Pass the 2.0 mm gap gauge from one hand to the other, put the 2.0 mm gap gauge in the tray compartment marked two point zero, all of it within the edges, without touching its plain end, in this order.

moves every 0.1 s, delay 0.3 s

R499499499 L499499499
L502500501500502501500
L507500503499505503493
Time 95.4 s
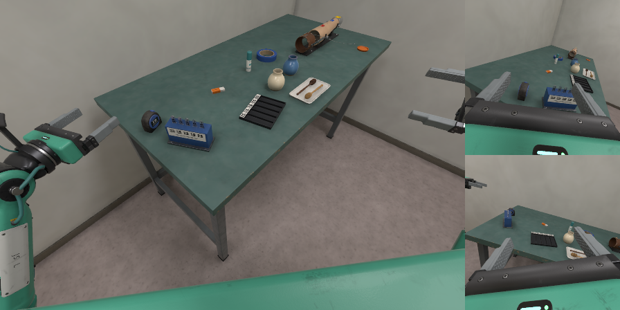C551 R606567350418506556550460577110e625633263 L418581346534506594594494466110e390645230

L512501506498509505500
L516501509497513507494
R500499499 L518502511496515508500
L519502511496516509495
L520502511496516509500
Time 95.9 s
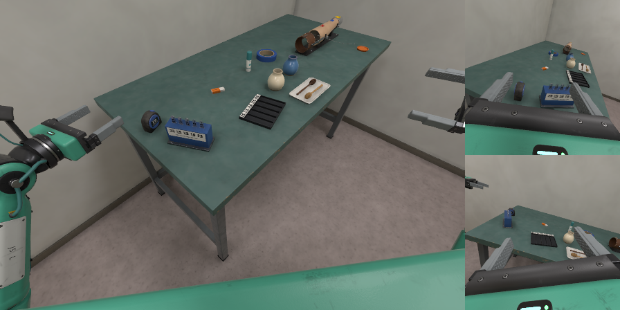C551 R606567350418506556550460577110e625633263 L423582349545512589589499455098e383640235

L520502510496516509495
L520502510496516509500
L520502510496516510494
L520502511496516510500
L519502511496516509495
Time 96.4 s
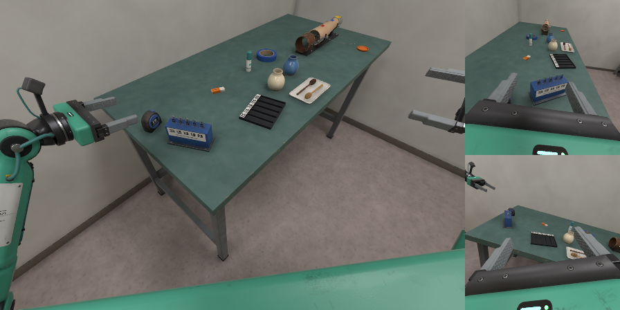C551 R606567350418506556550460577110e625633263 L434584356565527571572509431088e373629250

L518502510495516509500
L518502509495516509495
L519502509496516509500
L519503510496516509495e515485538
L518503510496516509500
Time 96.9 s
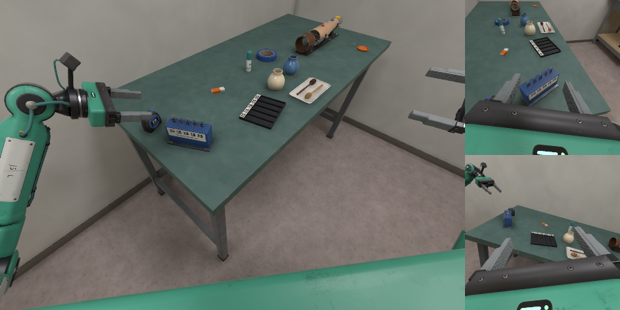C551 R606567350418506556550460577110e625633263 L444585362576545546546512412072e373618270

L518503510496516509494
L517503509496516509500
L517504509496516509495
L517505510496516509500
L517505510496516510494
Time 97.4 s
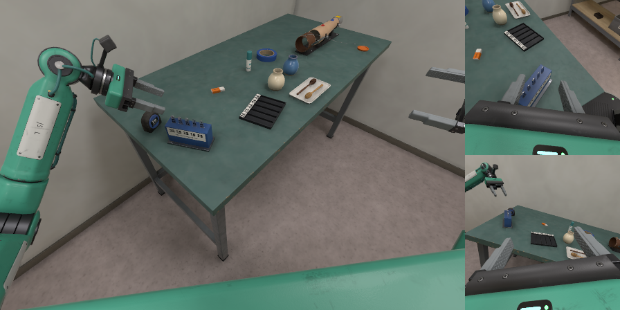C551 R606567350418506556550460577110e625632263 L453587367578559521519511402061e379611285

L518507509496515509500
L518509508497515509494
L517515506497512508500e520483520
L515520503498509505500
L511522500499505503500
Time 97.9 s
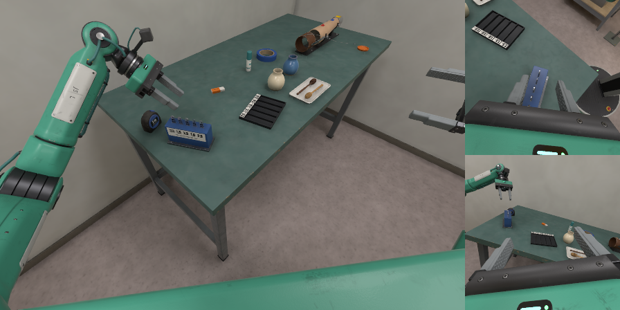C551 R606567350418506556550460577110e625632262 L464591373567573492485503401044e393597304

L507519499
L504512498
L501505498501500499497
hold
L499499499500500500500
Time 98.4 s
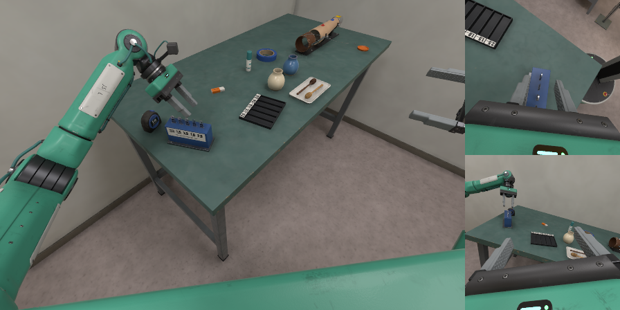C551 R606567350418506556550460577110e625632262 L470601374562577484476499403044e397597307

hold
hold
hold
hold
hold
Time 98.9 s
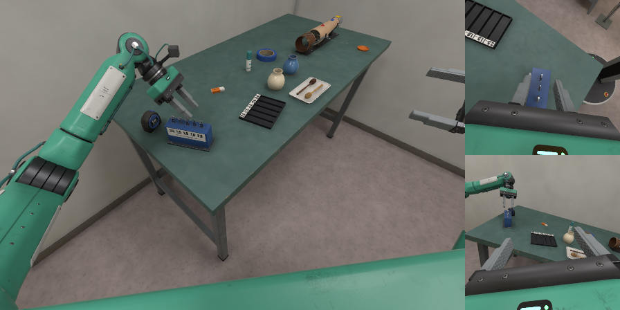C551 R606567350418506556550460577110e625632262 L470602374562577484476500403041e397598307

L498498498
hold
L498498498
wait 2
L504506498500500500492
L509514497500500500481
L512519496
L512519496501500500494
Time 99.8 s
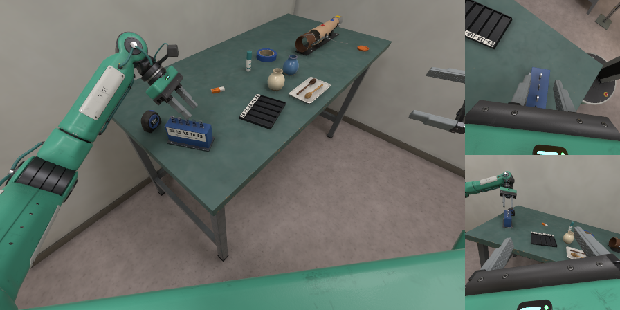C551 R606567350418506556550460577110e625632262 L470601374562577484476500403040e397598307

L510516496
L507510497
L504505498
L501501498
hold
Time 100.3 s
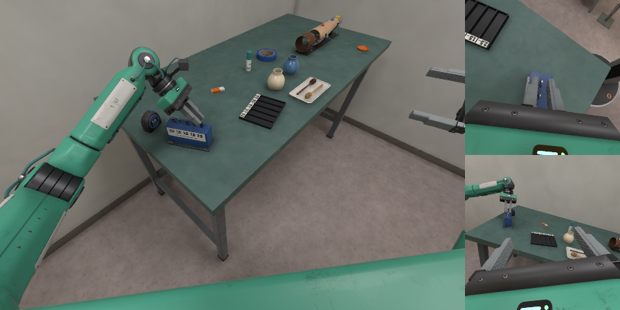C551 R606567350418506556550460577110e625632262 L476611373562577485476500403016e399603305

L499499499500500500484
L499499499
hold
hold
hold
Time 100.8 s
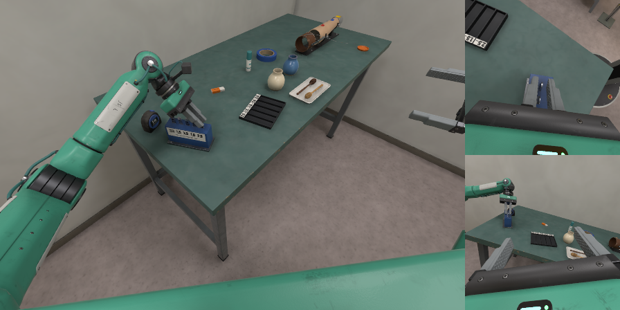C551 R606567350418506556550460577110e625632262 L477612373562577485476500403007e399603305

hold
R488499501498499500494 L499490499
R476500505496498501484 L499481499
R464501510495496501500 L499472499
R455501513493495501488 L499468499
R450501514492495501500 L499463499
R448502514492495501488e495497520 L500461499500501499500
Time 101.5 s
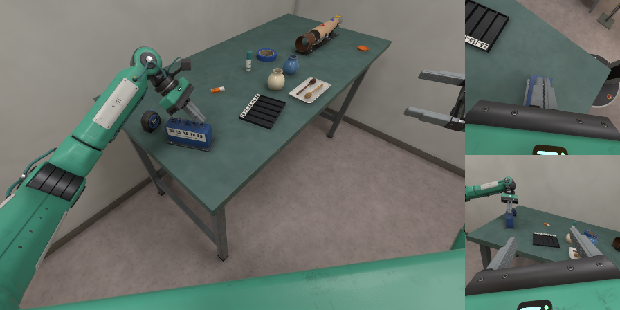C551 R601567351417507555549463579094e625632263 L477608373562577485476500403001e399601306

R448502515492495502500e492496524 L503456500499500497500
R448501515491494502489e492495526 L507455501498500494500
R447501514491494502500e490495528 L514464503497501489500
R447502515492495501489e487496529 L520477505496501485500
R447502515492495501500e484496530 L523487506496500483500
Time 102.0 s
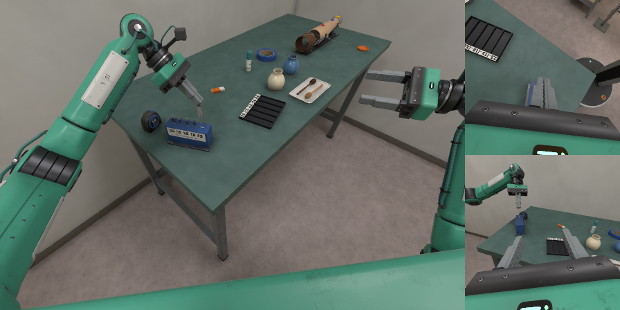C551 R576568359412512545541476588070e623631272 L477589373563576484475500403001e401592311

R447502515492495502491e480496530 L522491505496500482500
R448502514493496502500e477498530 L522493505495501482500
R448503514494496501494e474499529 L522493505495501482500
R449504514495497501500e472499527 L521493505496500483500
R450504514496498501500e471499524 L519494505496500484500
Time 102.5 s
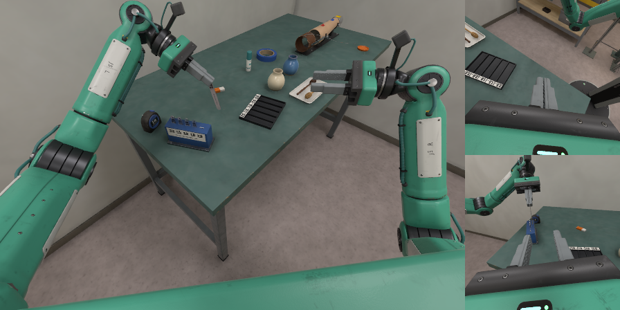C551 R545570368407516532531493595039e613628290 L489577376582552478474500403001e411594314

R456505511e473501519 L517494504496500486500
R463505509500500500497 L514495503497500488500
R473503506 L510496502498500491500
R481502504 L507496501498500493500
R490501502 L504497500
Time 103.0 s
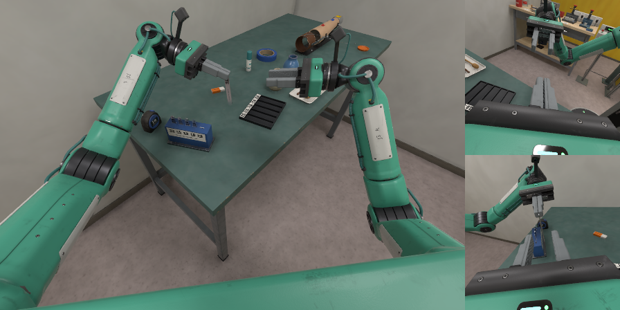C551 R522573375405517526527500596033e602628299 L499574379593527474473500404001e420599314

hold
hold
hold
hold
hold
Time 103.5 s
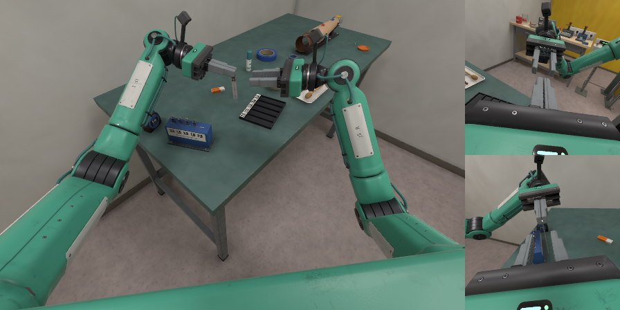C551 R513574377405517527527500596030e597628302 L502572380595517473473500404001e424601314

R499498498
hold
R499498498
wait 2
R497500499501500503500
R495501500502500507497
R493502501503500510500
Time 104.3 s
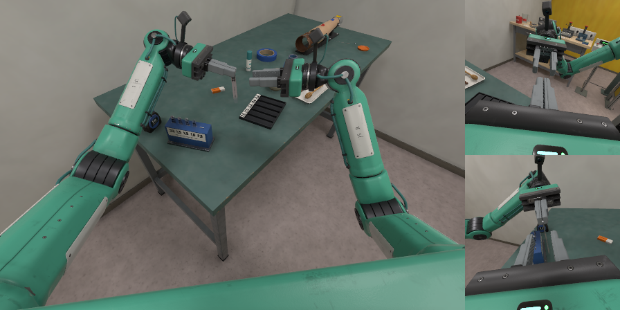C551 R513574377405517527527500596030e597628302 L502573380595517473473500404001e424601314

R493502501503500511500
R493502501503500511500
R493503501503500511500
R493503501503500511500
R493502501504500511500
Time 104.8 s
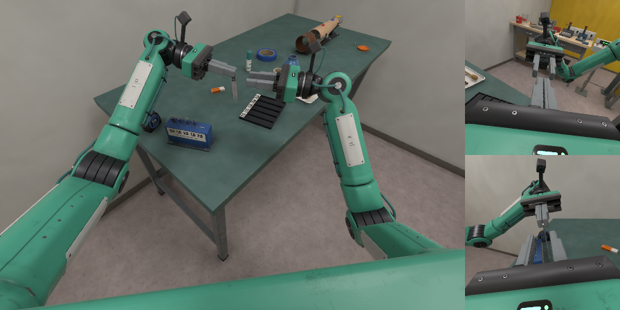C551 R510575378404502527527500596027e592634298 L502573380595517473473500404001e424601314

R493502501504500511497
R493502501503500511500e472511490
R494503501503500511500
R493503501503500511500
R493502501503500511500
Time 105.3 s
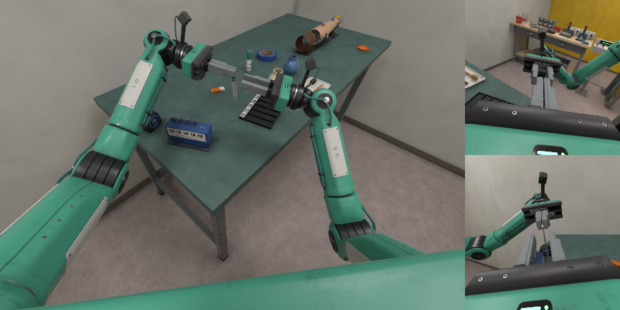C551 R507577379406478526527500596024e578643290 L502573380595517473473500404001e424601314

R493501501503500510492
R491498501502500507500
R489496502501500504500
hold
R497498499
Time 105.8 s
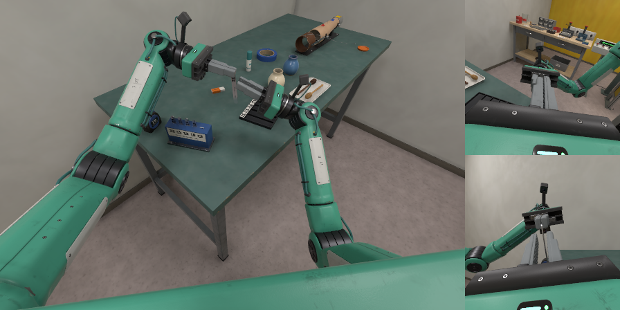C551 R503579380411461525527500596016e565646286 L502573380595517473473500404001e424601314

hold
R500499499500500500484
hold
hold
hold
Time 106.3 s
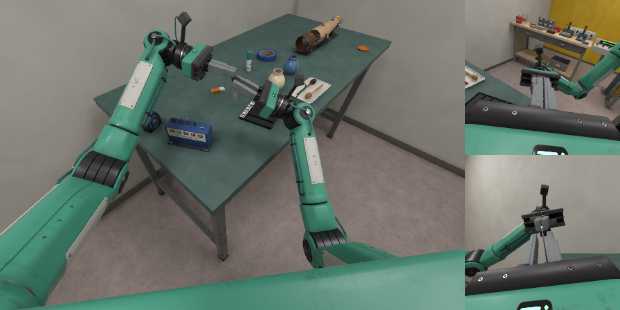C551 R501578381412459524527500596005e563646287 L502573380595517473473500404001e424601314

hold
hold
L500499499500500500523
hold
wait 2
L494498500501500500504
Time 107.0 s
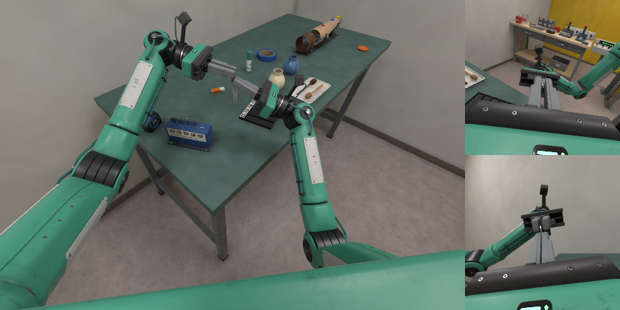C551 R501578381412459525527500596001e563646287 L502573380595517473473500404024e424601314

L485497502
L474496501501500503509
L465497498502500508500
R501500501500501498500 L462498493504500513509
R504503506500502494500 L465500489505500516500
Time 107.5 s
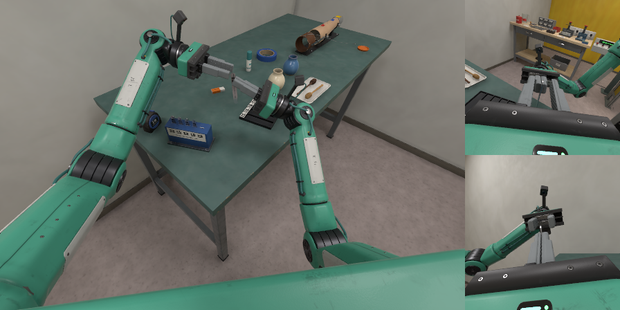C551 R501578381412459524527500596001e563646287 L496572381595519473473500404037e421600314

R507506513499503490500 L470502486505501517508
R510509518498504486500 L472502486505501517500
R513510522497505484500 L473502486505500517508
R514510523497506482500 L473502486504500516500e470480495
R515512523497506481500 L474501487504500515506e471478495
